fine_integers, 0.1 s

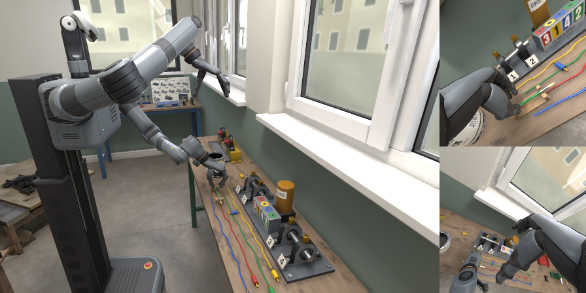R 543 -31 479, 0 0 -100, 100 0 0, 96, tips 17 -13 122, 29 106 123, 6 107 125, -18 107 121. L 559 -10 64, -1 0 -100, -98 -21 1, 21, tips 17 -28 124, 25 -65 125, 6 -65 125, -13 -40 67. Base. Camera 542 -993 651, 3 93 -38, 100 -4 -1
54254,-3107,47908,-22211,-22209,3,9600,1684,-1275,12192,2906,10598,12349,560,10701,12461,-1797,10681,12108,55912,-1030,6414,24367,-19762,-108,2113,1700,-2776,12365,2519,-6548,12470,560,-6530,12504,-1310,-4026,6705,0,0,0

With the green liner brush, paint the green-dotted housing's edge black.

54230,-3054,47923,-22214,-22213,2,9600,1682,-1267,12195,2905,10593,12351,560,10697,12462,-1797,10676,12109,55504,-862,4723,24256,-19813,-30,2121,1709,-2759,12401,2528,-6541,12472,560,-6547,12521,-1312,-4026,6715,-5,0,-2
